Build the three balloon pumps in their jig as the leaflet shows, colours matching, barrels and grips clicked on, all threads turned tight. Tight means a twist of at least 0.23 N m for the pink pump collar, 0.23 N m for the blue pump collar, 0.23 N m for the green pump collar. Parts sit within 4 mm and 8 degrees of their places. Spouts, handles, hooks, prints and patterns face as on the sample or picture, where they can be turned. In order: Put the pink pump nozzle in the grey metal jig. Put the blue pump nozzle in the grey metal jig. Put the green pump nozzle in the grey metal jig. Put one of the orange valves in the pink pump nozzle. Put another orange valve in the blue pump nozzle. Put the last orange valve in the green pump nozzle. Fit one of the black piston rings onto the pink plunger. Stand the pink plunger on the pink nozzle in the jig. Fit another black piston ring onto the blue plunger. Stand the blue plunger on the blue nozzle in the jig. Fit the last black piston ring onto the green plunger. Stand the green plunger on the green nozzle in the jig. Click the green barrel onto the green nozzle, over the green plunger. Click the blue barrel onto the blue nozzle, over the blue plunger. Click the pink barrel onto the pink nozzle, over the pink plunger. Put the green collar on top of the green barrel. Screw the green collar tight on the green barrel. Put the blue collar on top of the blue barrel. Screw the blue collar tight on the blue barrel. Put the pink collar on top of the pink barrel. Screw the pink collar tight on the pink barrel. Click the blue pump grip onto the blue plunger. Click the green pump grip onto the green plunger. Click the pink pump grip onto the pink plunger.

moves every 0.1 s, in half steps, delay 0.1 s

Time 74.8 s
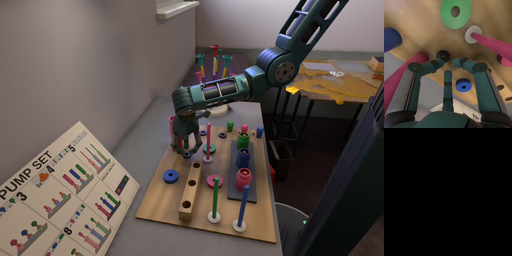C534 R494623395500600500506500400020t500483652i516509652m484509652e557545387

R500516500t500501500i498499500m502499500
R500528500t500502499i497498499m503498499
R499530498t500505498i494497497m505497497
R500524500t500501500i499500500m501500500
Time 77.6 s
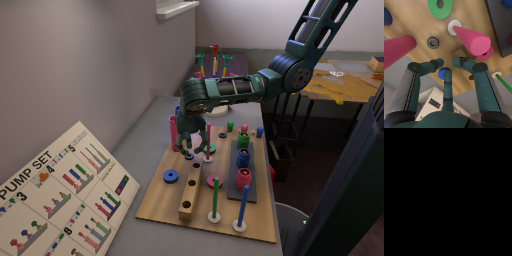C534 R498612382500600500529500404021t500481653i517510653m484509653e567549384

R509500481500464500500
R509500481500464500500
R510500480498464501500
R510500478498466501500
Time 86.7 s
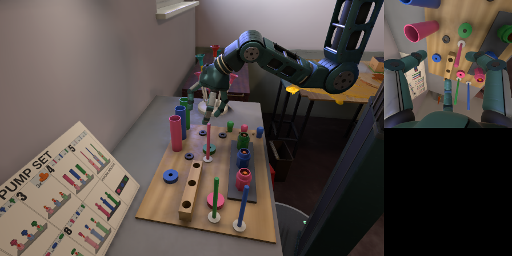C534 R510586398476597492581515444082t500445653i541523652m459523652e602554392

R500512565497534484500t500509500i495497493m505497493
R502518565500534485500t500512493i496498493m504498493
R501522563500536485500t500512489i497499495m503499495
R502528558502534485500t500509493i498499498m502499498
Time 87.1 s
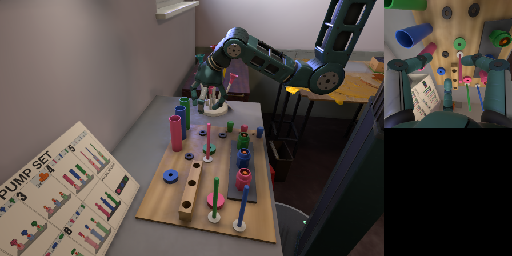C534 R511589412486599495565505424061t500458649i532518643m468519643e593554392

R500532554502534485500t500502502i494497496m506497496
R499538551502534487500t500500499i500500499m500500499
R501544548503534489500t500502497i499500500m501500500
R501550542503528491500t500503497i498499499m502499499
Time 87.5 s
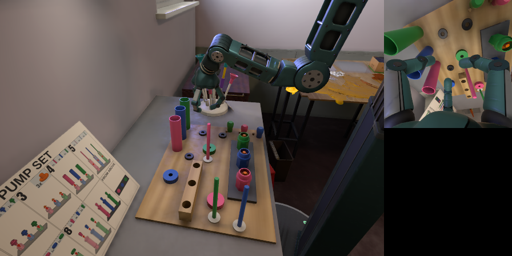C534 R510597424495600498543500410052t500463645i528516640m471516639e585553394

R501556535504520492500t500501496i501501500m499501500
R500572532503510495500t500500499i499499499m501499499
R501590529t500500497i502501500m498501500
R500596521
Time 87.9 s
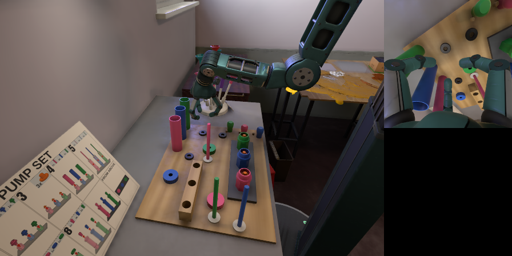C534 R511614432501600500532499405051t500465641i529516639m471516639e579552397

R502588512m498501501
R501562504
R500536500
R499518498
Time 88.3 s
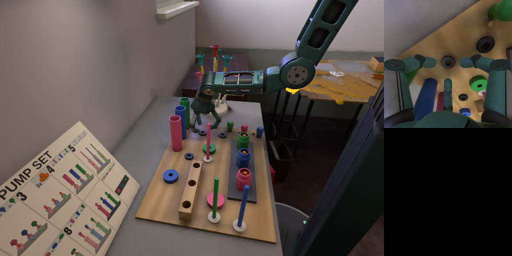C534 R511628434500600500532500405053t500465640i530517639m470517640e576552398

R500506500
hold
hold
hold
R502516499t500502498i498499497m502499496
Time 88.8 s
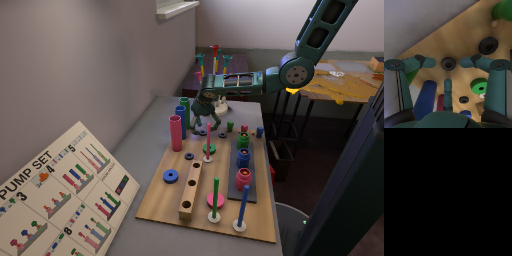C534 R511629434500600500532500405053t500465640i530517639m470517640e576552398

R502528499t500505497i496498497m504498496
R500526500m504498497
R498520501i496498499m504498499
R500512500i495497500m505497500
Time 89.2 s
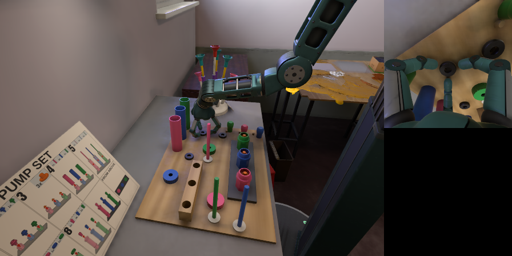C534 R511634434500600500532500405045t500470637i527515637m473516637e575551399

R500506500t500501500
Ri496497500m504497500
Rt500504500i496497500m504497500
Rt500505500i496497500m504497500
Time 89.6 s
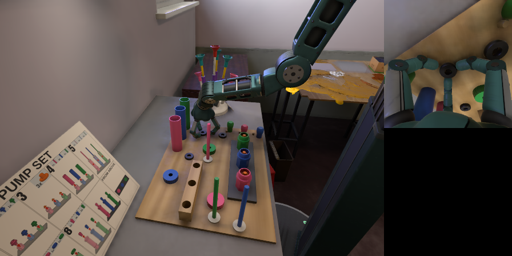C534 R511635434500600500532500405037t500471637i522513637m478513637e574551399

Rt500505500i499500500m501500500
Rt500504500
Rt500500499i498499499m502499499
R502500499t500501498i495497497m505497497
R501486497i494497497m506497497
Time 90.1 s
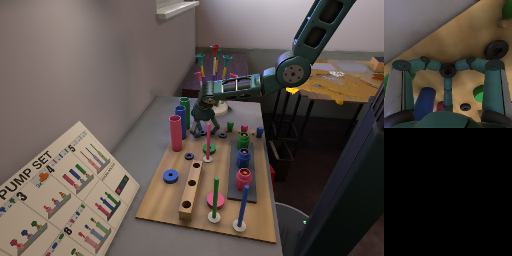C534 R511635434500600500532500405033t500475636i521512637m479512637e574551399

R499466498t500503499
R499440498
R500418494
R502402487500498500500
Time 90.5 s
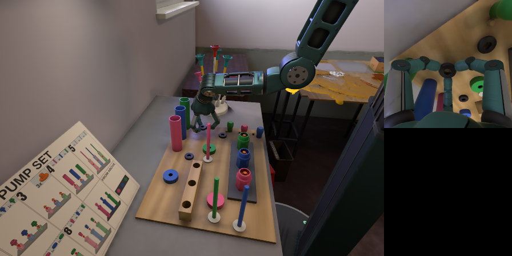C534 R511625434500600500532500405031t500475636i520512636m480512636e577552398

R502398480500494500500
R501398470499484498500
R500402460499474498500
R502412447499470498500
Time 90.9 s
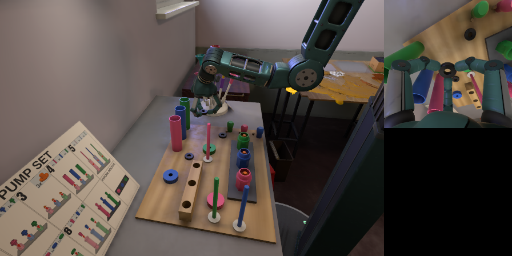C534 R511603428500600500540501408031t500475636i520512636m480512636e581553396

R503422436499470498500
R504438427498472501500
R504456421498476501500
R504472413499486498500
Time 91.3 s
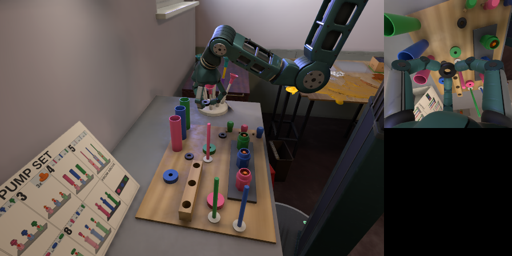C534 R512588414499600500558501419031t500475636i520512636m480512636e584553394

R503482409499494498500
R501490416
R501498430
R501508458
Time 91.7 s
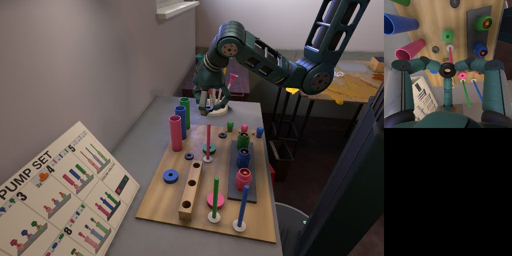C534 R513584396500600501562501422031t500475636i520512636m480512636e584553391

R501512483
R501510497
hold
hold
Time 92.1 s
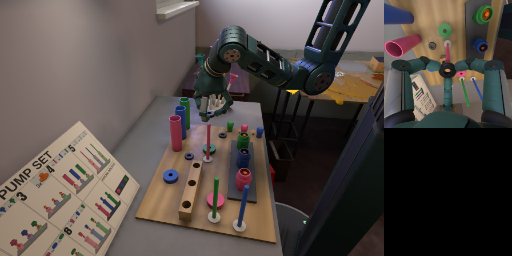C534 R514586392500600500562500421031t500475636i520512636m480512636e584553390

hold
R499516498501500502500
R499530498503500503500
R500532500
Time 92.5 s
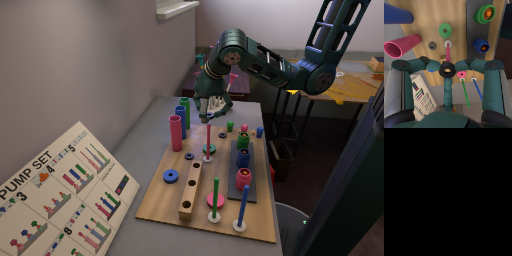C534 R514590391499600501562502422031t500475636i520512636m480512636e586554390

R501528502503500501500
R501528502
R500530500
R499542498
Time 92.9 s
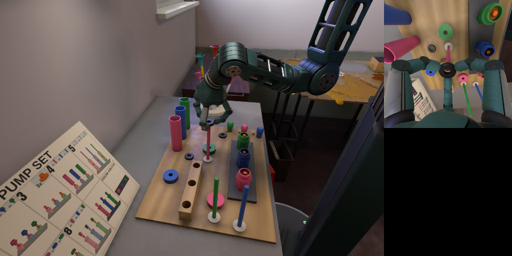C534 R514595392499600502562503422031t500475636i520512636m480512636e588554391

R500554500
R500560500
R500560500
R500550500
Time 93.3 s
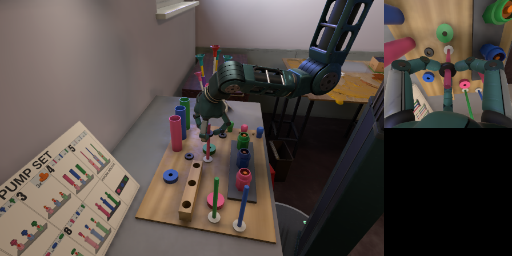C534 R513607392499600502562503422031t500475636i520512636m480512636e589554391

R500536500
R500520500
R502510499
hold
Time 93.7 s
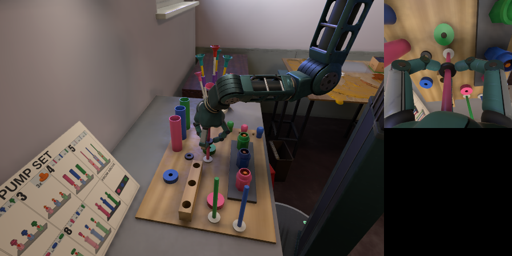C534 R514614392499600502562503421031t500475636i520512636m480512636e590554391

hold
hold
R500498500497500499500t500501499i498499499m502499499
R500498500495500497500t500501500i499500500m501500500
Rt500499500i501500500m499500500
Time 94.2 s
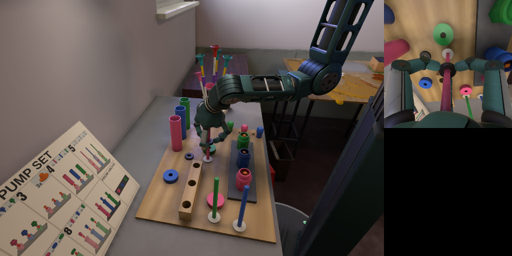C534 R514614391499600501562501422032t500475636i520512636m479512636e590554391

Rt500498500i501501500m499501500
Rt500497500i502501500m498501500
Rt500497500i503501500m497501500
Ri503502500m497502500
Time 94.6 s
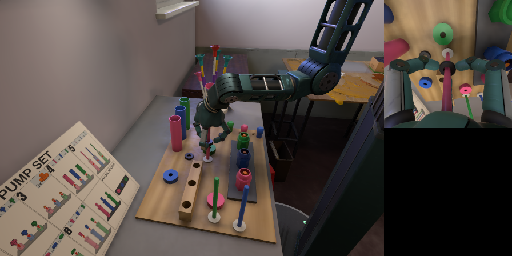C534 R514614392500600500562500421036t500472636i522513636m478513636e589554391

hold
Rt500505500i497498500m503498500
Rt500507500
R500502500
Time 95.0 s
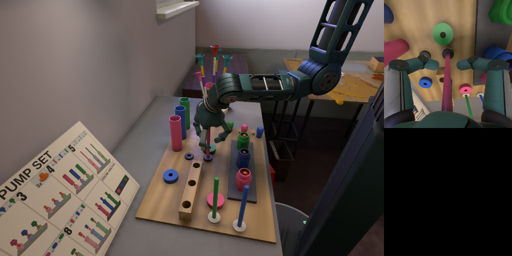C534 R514614392500600500562500421034t500475637i522513637m478513637e589554391

Rt500504500i496497500m504497500
Rt500503500i496498500m504497500
Ri496497500m504497500
Rt500503500i496497500m504497500
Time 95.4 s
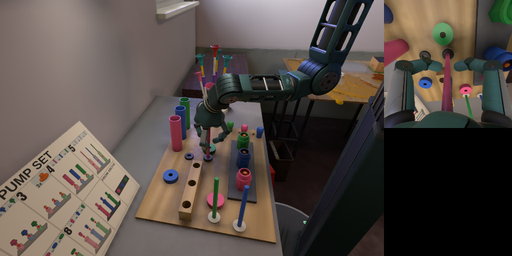C534 R514614391500600500562500421026t500479637i518511637m482511637e589554391

Rt500504500i496497500m504497500
Ri496497500m504497500
Rt500504500i496497500m504497500
Rt500504500i496497500m505497500
